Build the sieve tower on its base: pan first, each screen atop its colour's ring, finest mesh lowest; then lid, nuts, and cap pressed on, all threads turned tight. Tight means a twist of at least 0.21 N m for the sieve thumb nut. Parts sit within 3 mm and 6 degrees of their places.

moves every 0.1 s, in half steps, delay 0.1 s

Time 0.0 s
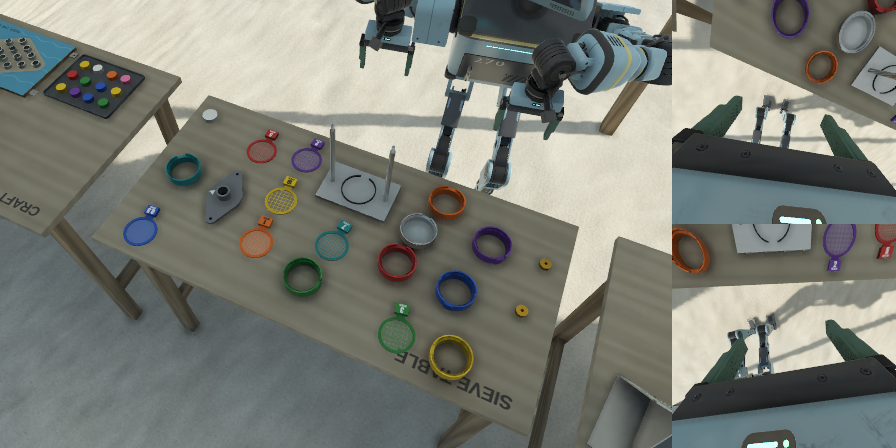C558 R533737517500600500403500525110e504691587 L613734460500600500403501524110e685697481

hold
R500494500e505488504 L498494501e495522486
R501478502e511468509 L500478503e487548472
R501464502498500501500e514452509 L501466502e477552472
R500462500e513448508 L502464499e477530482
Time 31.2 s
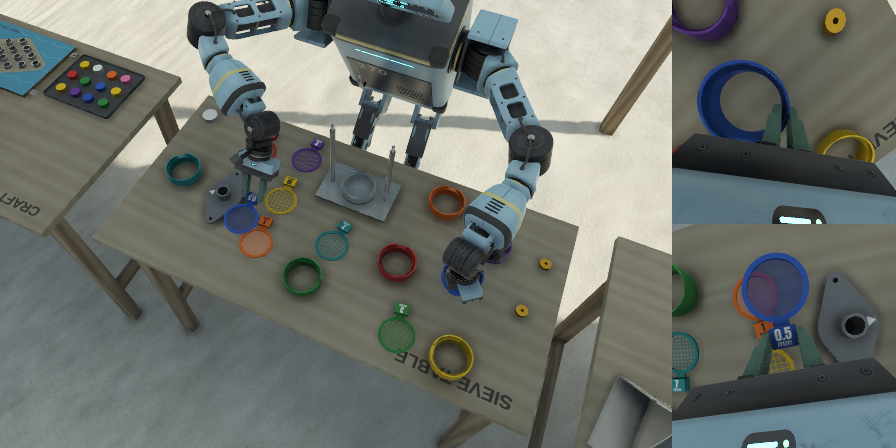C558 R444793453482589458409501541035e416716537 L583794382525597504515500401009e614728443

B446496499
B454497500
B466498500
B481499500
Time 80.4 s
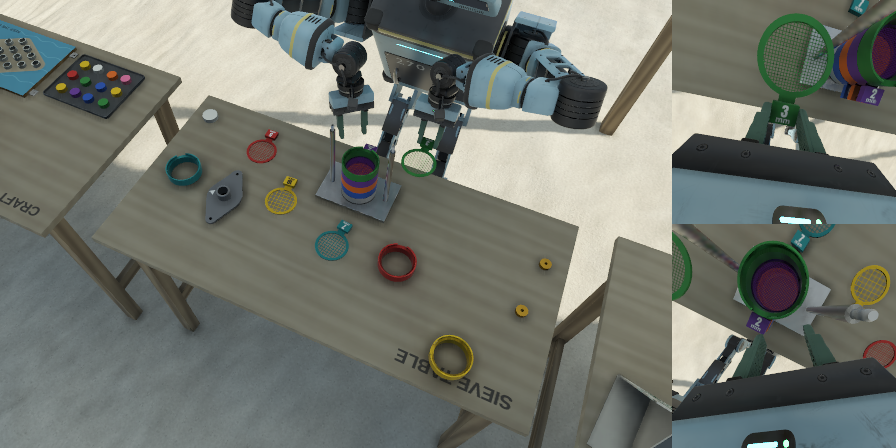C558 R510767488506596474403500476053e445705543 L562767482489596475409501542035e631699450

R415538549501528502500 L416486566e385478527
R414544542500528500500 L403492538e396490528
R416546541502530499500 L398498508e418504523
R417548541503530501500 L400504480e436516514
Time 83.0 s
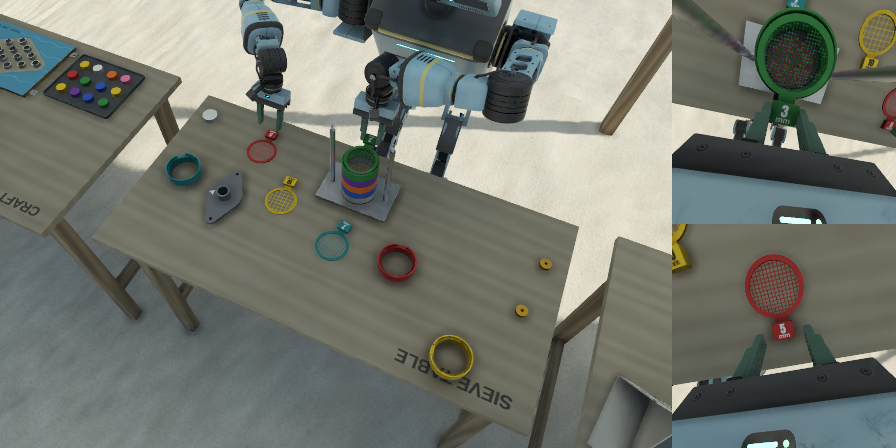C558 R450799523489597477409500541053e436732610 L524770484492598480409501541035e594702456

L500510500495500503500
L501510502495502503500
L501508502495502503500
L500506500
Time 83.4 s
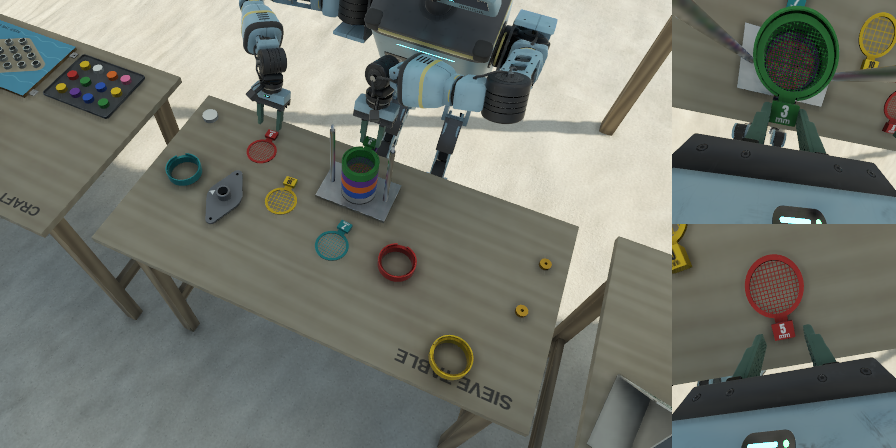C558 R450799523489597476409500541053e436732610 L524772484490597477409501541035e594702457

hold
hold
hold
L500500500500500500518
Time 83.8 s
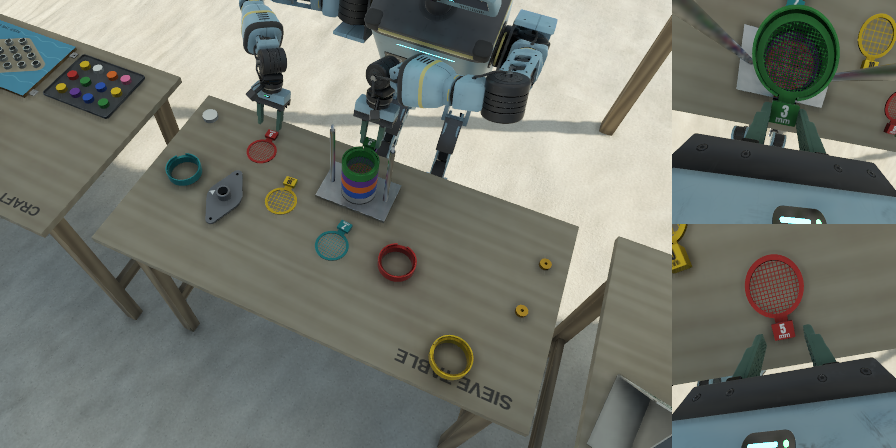C558 R450799523489597476409500541053e436732610 L524773484490596476409501541035e594702457

hold
hold
hold
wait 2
L500490500
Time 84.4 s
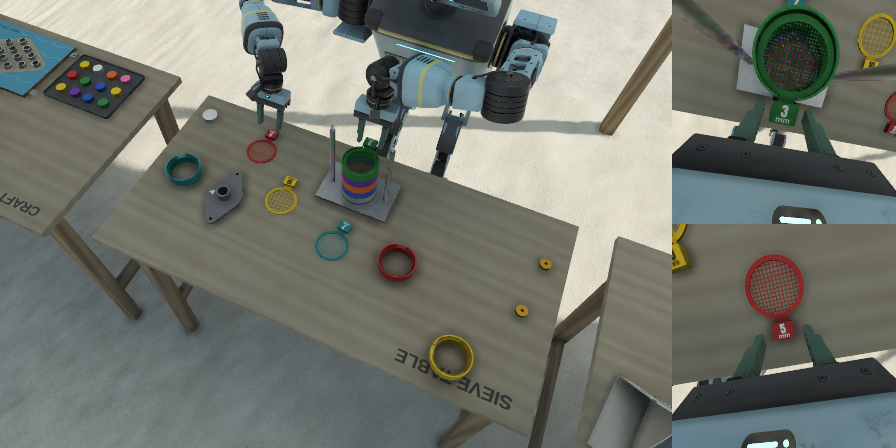C558 R450799523489597477409500541053e436732610 L524773484490596476409501541053e594702457

L500474500
L497458493500502500500e511474506
L490448478500508500500
L483450455500514500500
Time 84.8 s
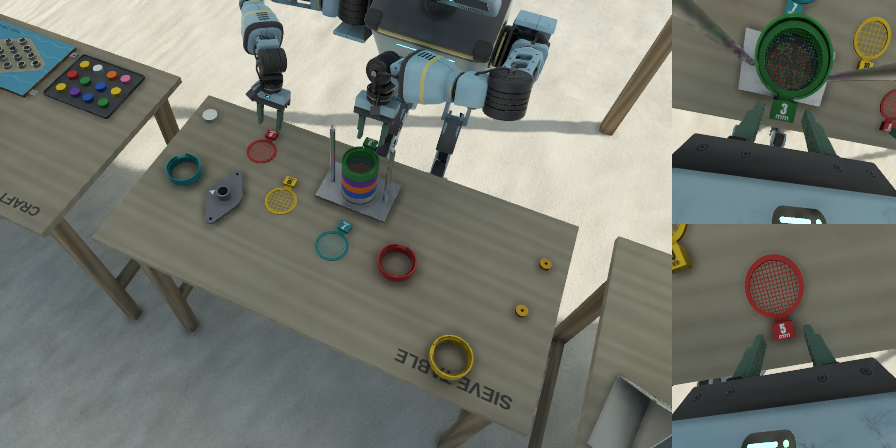C558 R450799523489597477409500541053e436732610 L524768483489596476409501542053e595699457

L477464427500518500500
L477480407500524500500
L484492395500528500500e530520479
L500506396500530500500
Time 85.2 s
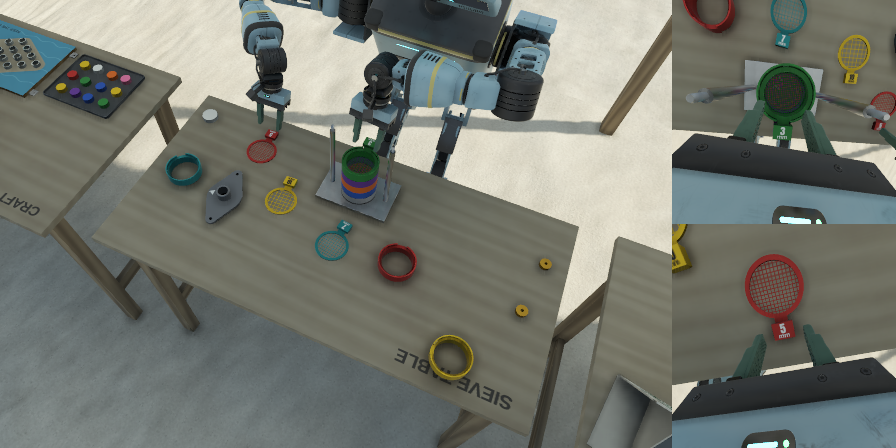C558 R450799523489597476409500541053e436732610 L519759469487597478416501554053e600700455

L518518401498532501500
L534532407498534501500
L544542414500534500500
L544552420500532500500
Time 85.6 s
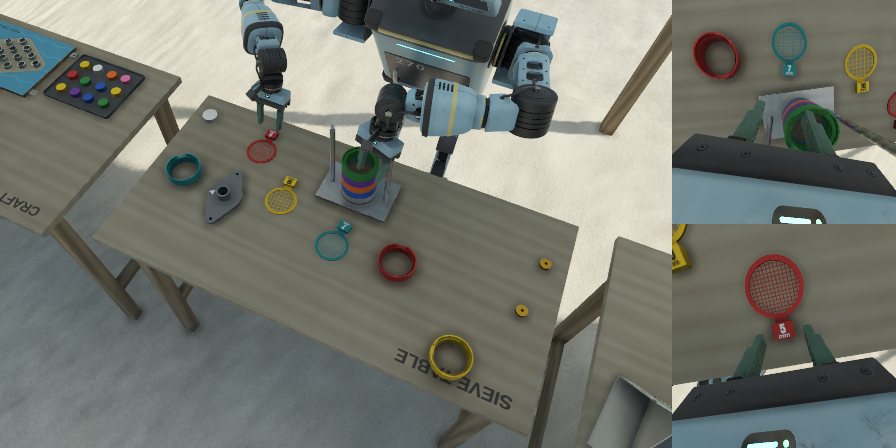C558 R450799523489597476409500541053e436732610 L522763447482597482431501573053e610707449

L540564429500532500500e547546483
L534574436500530500500e535544486
L528584441500528500500e526550490
L523582445498524501500e514552491
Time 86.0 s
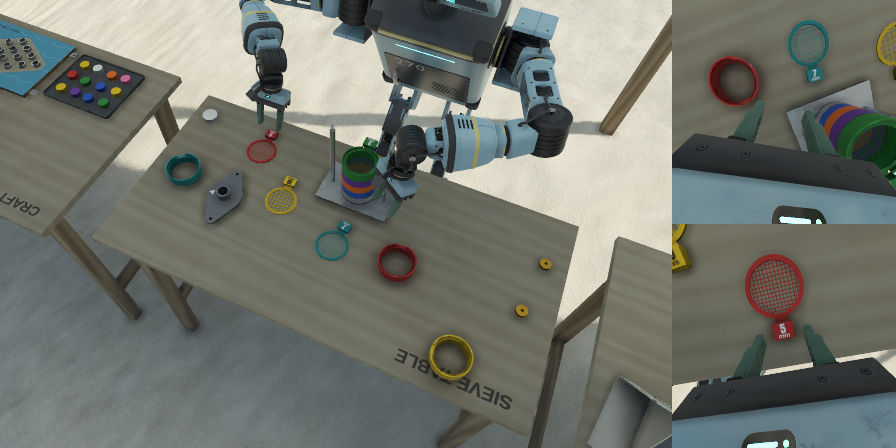C558 R450799523489597477409500541053e436733610 L531776431478597488451500587053e620718445

L520578453498518501500e511548495
L518566463500512500500e510540498
L512544474e506526499
L511528486500502500500e506514499
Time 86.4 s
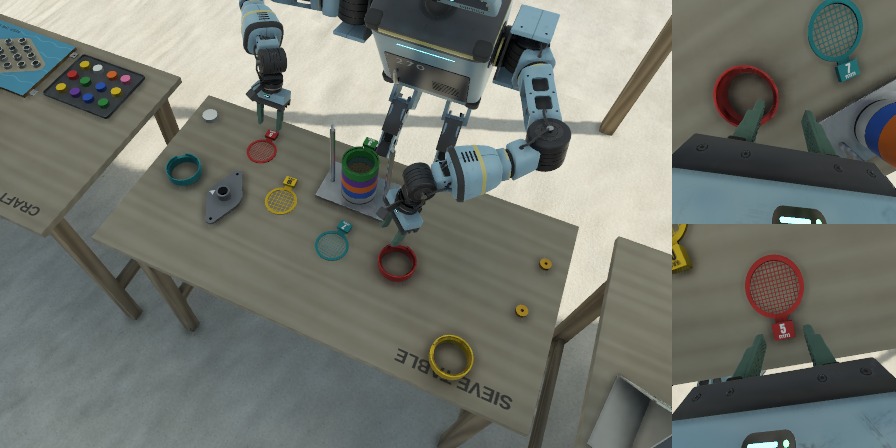C558 R450798523489597476409500541053e436732610 L535793420476597491464500593053e623728444

L504508494
hold
hold
L500500500
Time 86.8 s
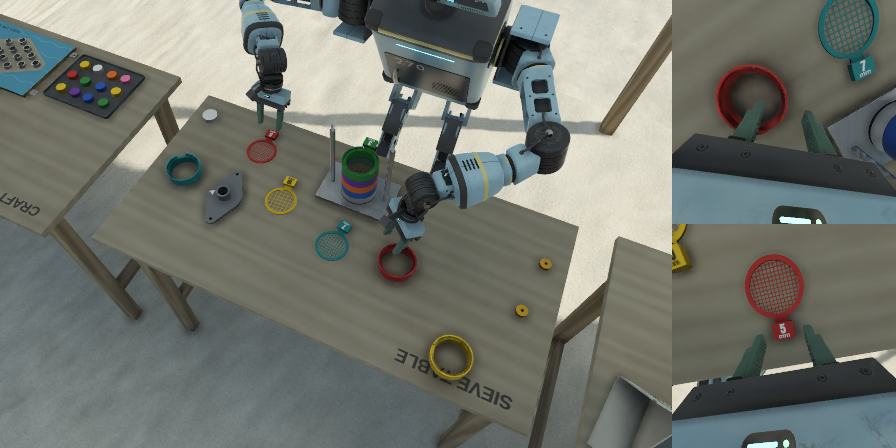C558 R450799523489597476409500541053e436733610 L537796418476597491465500594053e623730444

L498506501
L496514500
L496522500500498500500
L498532501
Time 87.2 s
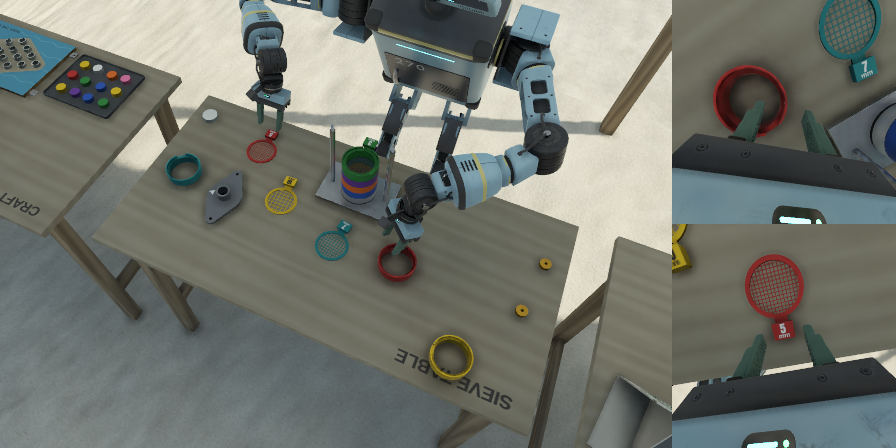C558 R450799523489597476409500541053e436733610 L536798418476597491464500593053e623731444

L501534502
L500526500
L500518500
L500512500
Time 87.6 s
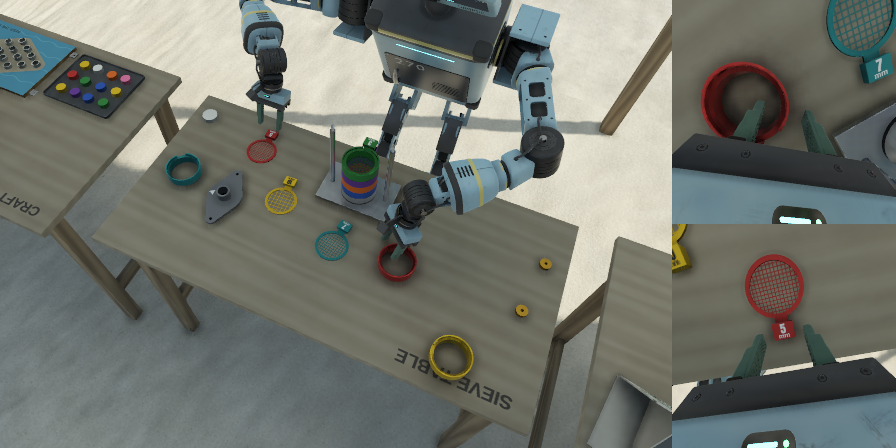C558 R450799523489597477409500541053e436733610 L536805418476597491464500593053e622734444

L500506500
hold
hold
hold
L500500500498500501460
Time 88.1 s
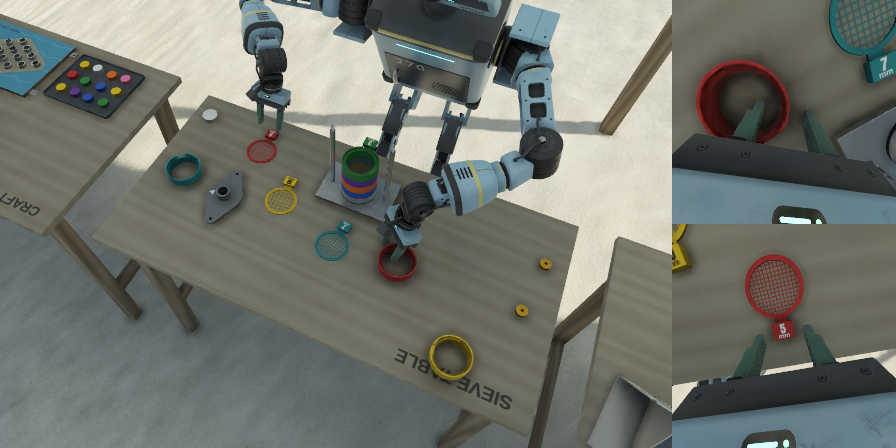C558 R450799523489597477409500541053e436733610 L536806418476597491464500593053e622735444

L500500500498500501460
L500500500500500500460
L500498500500500500468
hold
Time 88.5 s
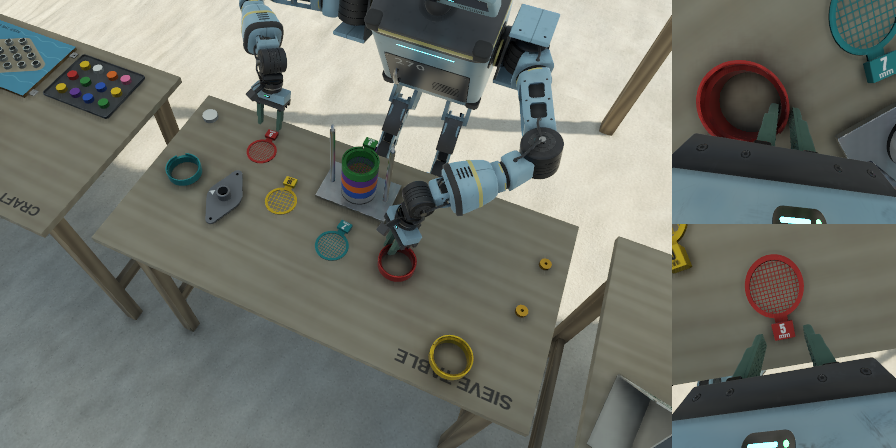C558 R450799523489597477409500541053e436733610 L536806418475596490464500593011e622735444

hold
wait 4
L500492500
L498474501
L493452508
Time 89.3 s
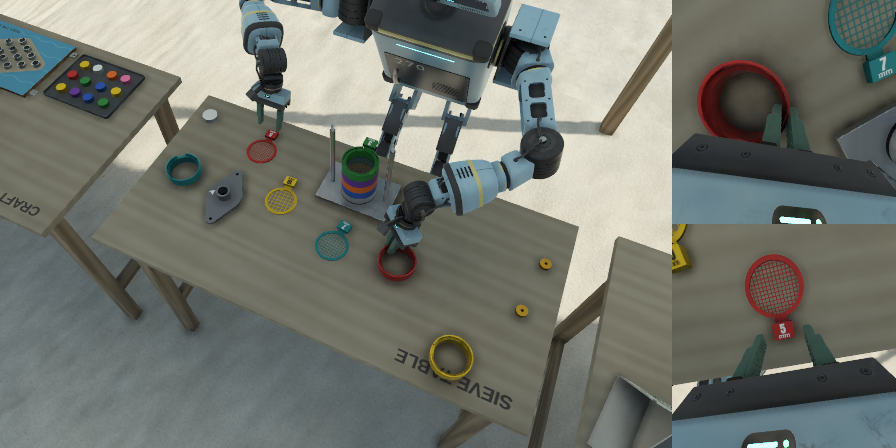C558 R450799523489597477409500541053e436733610 L536805418475596490464500593009e622735444

L483432521e491460500
L473420537e486450502
L466414546e478452504
L462414555502502499500e472454506
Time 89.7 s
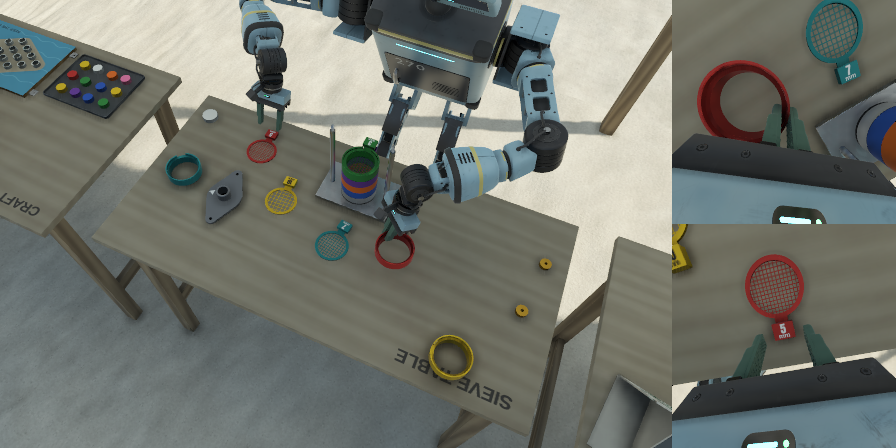C558 R450798523489597477409500541053e436732610 L533791423475596490464501593009e621727444

L463418557502504499500e473456508
R500500500 L460420565500506500500e468454513
L460430571500506500500e462458513
L458440581500506500500e461460516
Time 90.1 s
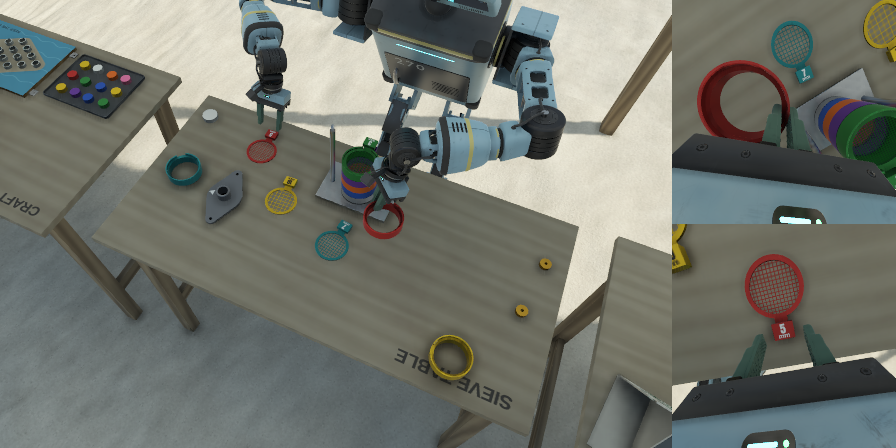C558 R450799523489597477409500541053e436732610 L525773435476597491466500594009e615717446

L460454589500506500500
L463468596500506500500
L467482604
L476494600502504499500
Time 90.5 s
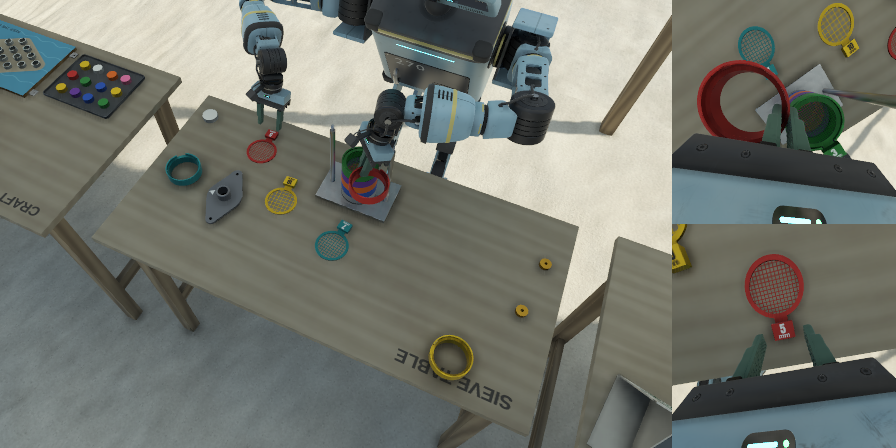C558 R450799523489597477409500541053e436733610 L516763455475597492470501596009e606710449

L488502592500504500500e470482516
L497506574500504500500
L503506554
L504506533
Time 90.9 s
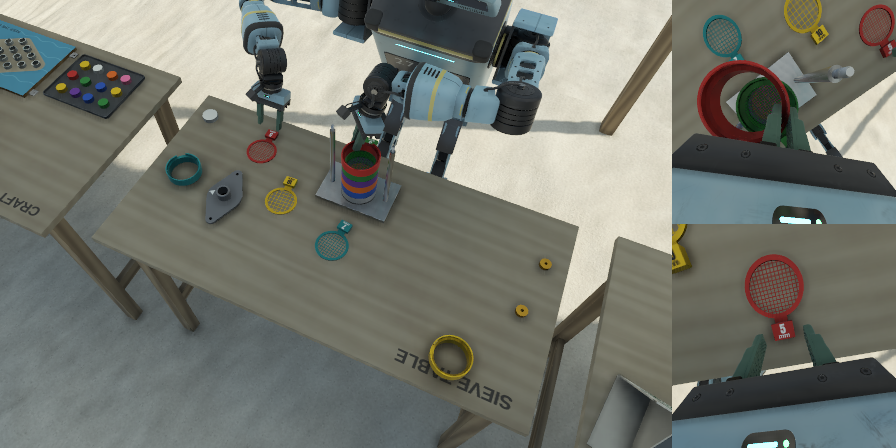C558 R450799523489597476409500541053e436733610 L513763475476597492473501596009e599706453

hold
hold
hold
hold
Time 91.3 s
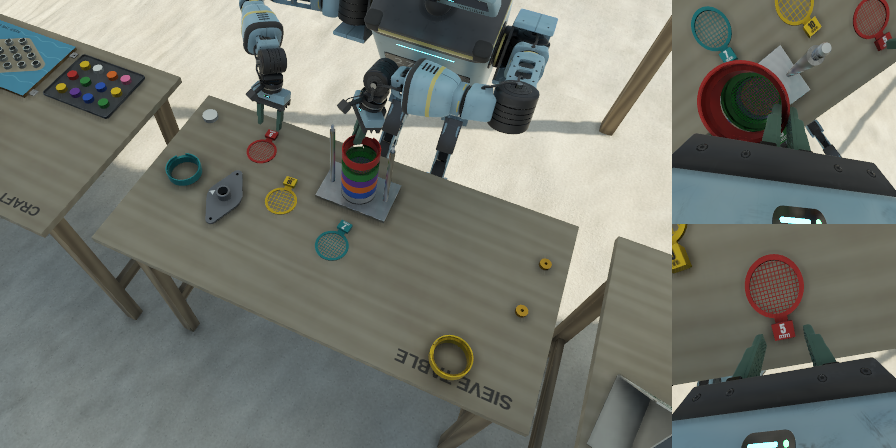C558 R450799523489597477409500541053e436733610 L514764479476597493473501596009e598706453

R501514497499500498500 L500508500498498501500
R502528495498500496500 L500516500
R503536496 L499518503
R502538499 L500516500
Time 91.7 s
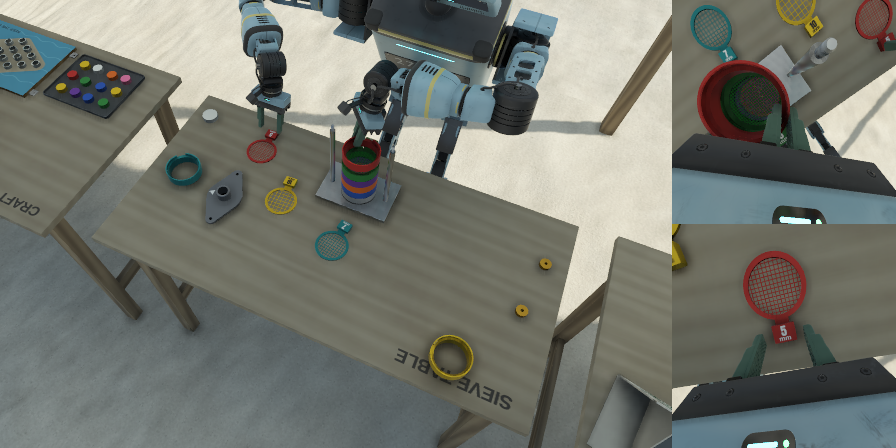C558 R450803523491597476409501541053e436733609 L514766479475597492472501596009e598707453

R500532500 L500514500
R500522500 L500510500
R500514500 L500508500
R500508500 L500506500
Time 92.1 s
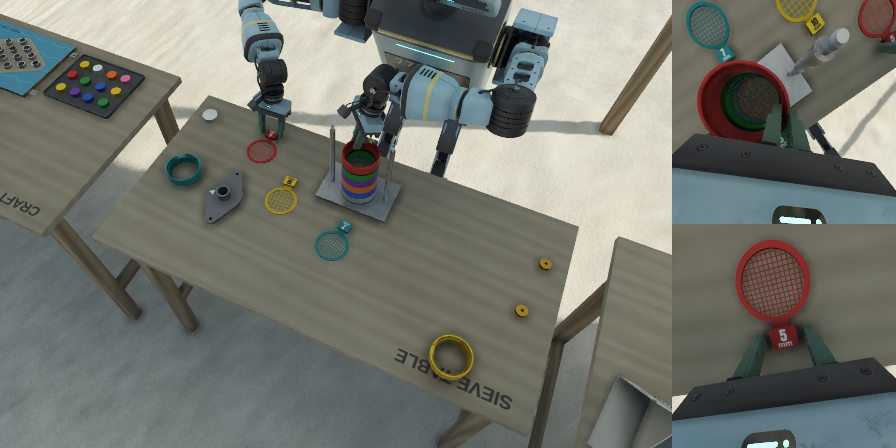C558 R450809523491597476409502541053e435733607 L513769479475597492472501596009e598708453

L502506499
L503506501
hold
L500500500500502500500
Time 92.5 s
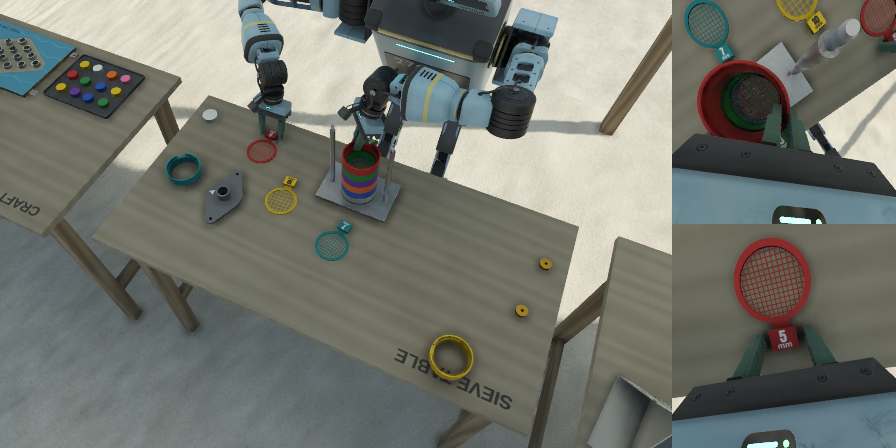C558 R450809523491597476409502541053e435733607 L514770479475597492472501596009e598709452

hold
hold
R500500500500500500460 L500500500500500500515
R500500500500500500460
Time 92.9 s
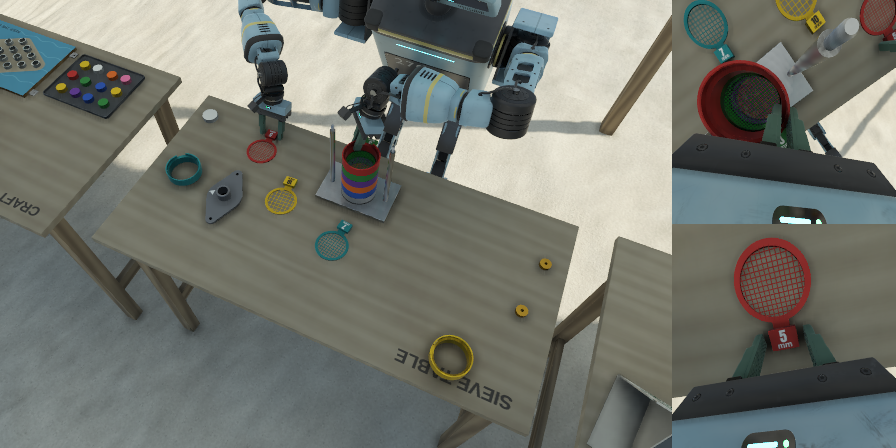C558 R450809523491597476409502541053e435733607 L514770479475597492473501596009e598709452

R500500500500500500460
R500500500500500500490
R500500500500500500490
R500500500500500500490
L500498500
L500484500
R500498500 L500466500
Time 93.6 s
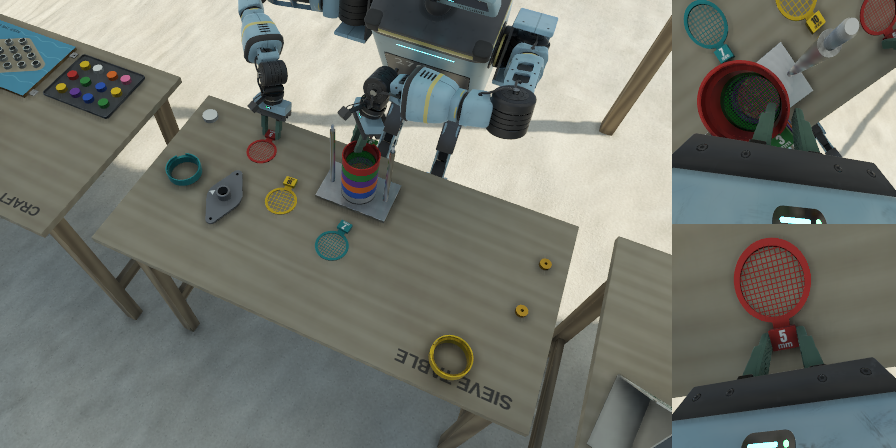C558 R450809523491597476409502541035e435733607 L514770479475597492473501596024e598709452

R502484499 L502454495500496500500e507474506
R504466498 L506450484500492500500e515470504
R510444493 L515456462500486500500e526474499
R519426484500502500500 L528468436500480500500
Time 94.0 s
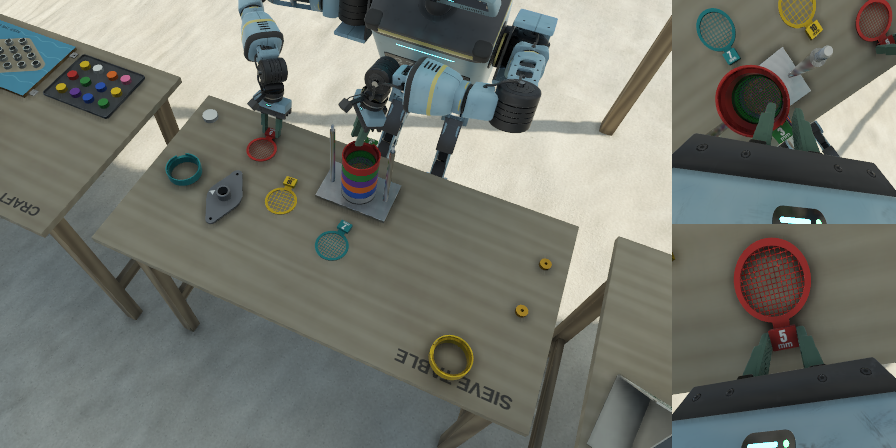C558 R450806522491597476409502541035e436733607 L514761478475597491470501596024e599704453

R533418476 L539484418500474500500
R542414467 L544496405500468500500
R547416463501500502500e485460439 L546508406500464500500e529504491
R550416461 L550516408500462500500
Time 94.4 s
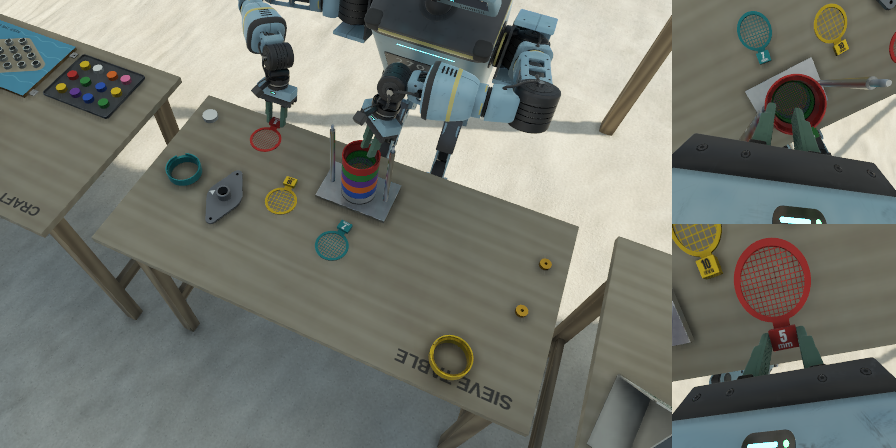C558 R457789518490597476409501541035e434730602 L522756461477596487453501588024e610703450

R552416460 L553524414500460500500
R556420459 L553530416500458500500
R555420457 L552536418500456500500e538514491
R554420459 L553540425500456500500e532510494
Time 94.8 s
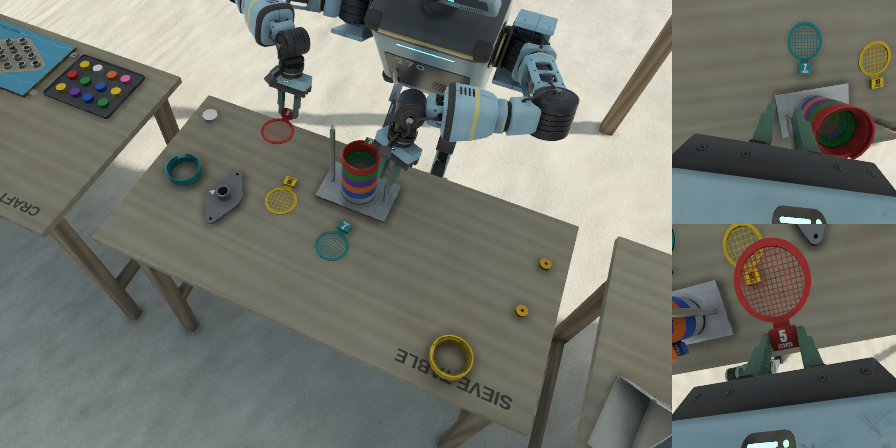C558 R468771509489597476409500541035e432719587 L533761441482597481428501569024e620706448

R550418461e514450430 L554540426500454500500e530516493
R551420463e516458431 L556540426499454498500
R555422461 L557540423499454498500
R560426459 L556538421500456500500
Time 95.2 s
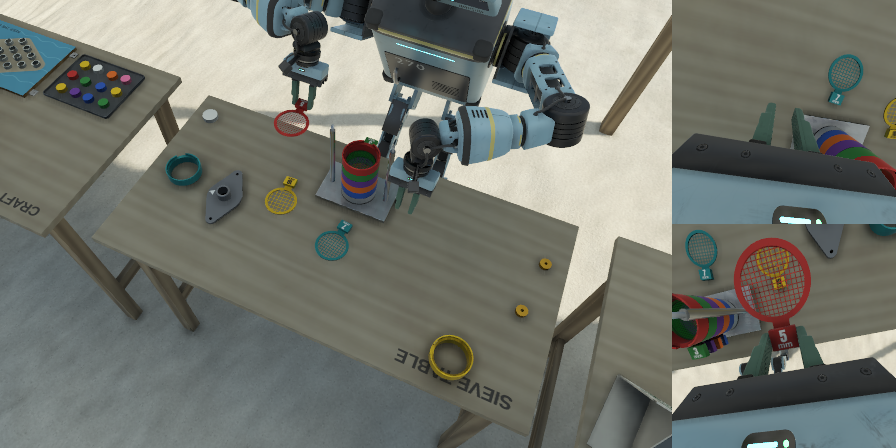C558 R479753501489597477409500542035e435707571 L545770425490597476409501541024e627710446

R571440458 L556534421500456500500
R582456458 L556534421498456501500
R590472456e553452420 L556536421498458501500e510518498
R592486455499500498500e558458425 L556536421500462500500e503518496
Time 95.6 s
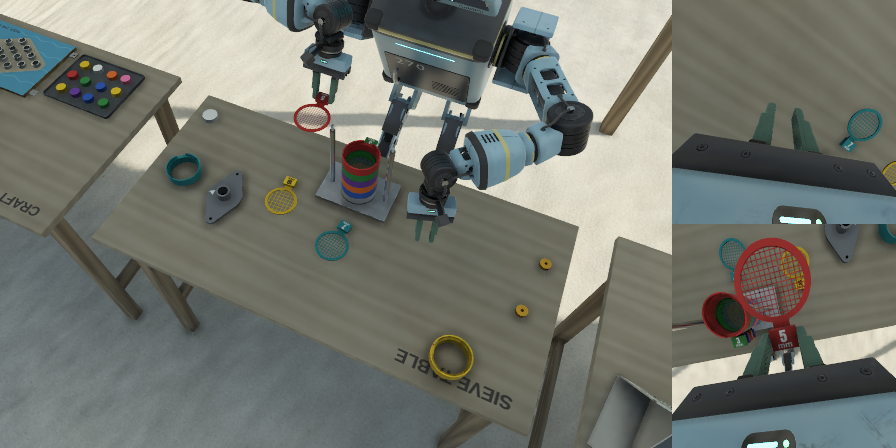C558 R494740492489597477409499542035e443696554 L557778407498597474400500508024e631715445

R590504460 L555534419500464500500e496520497
R587522468 L554536422500466500500
R577546480 L550534428497472499500
R561566489 L543530436497478499500
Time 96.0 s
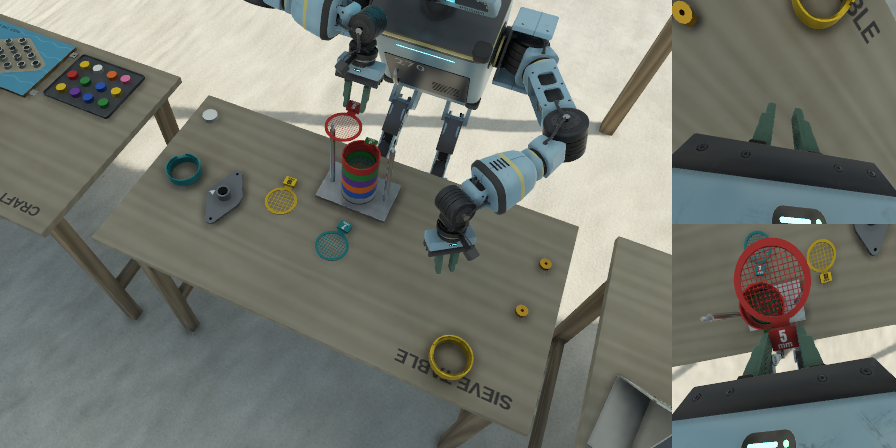C558 R514740483489597477409500542035e456689538 L569786390505597476402500480024e630720444

R540574501 L531524453500486500500
R524572509e510518473 L521516468500492500500
R512558512 L510506484
R504540509 L503502496
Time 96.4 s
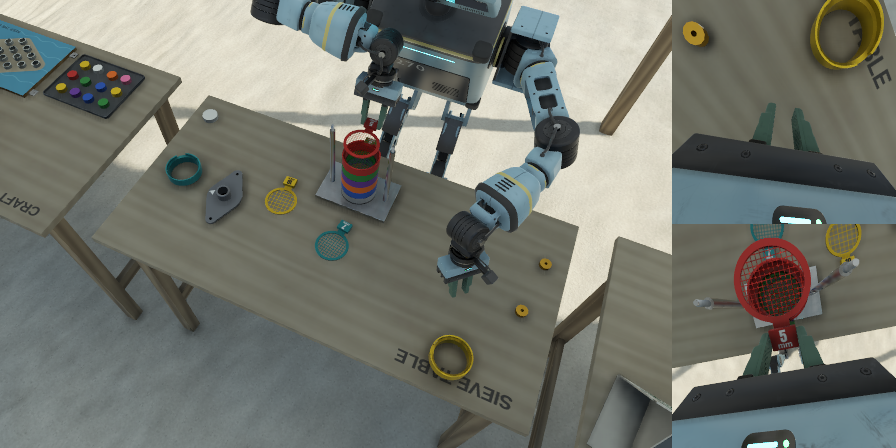C558 R524755483489597477409500542035e461693528 L576791378508597476405500468024e627725444

R503520505
R501506502
hold
hold
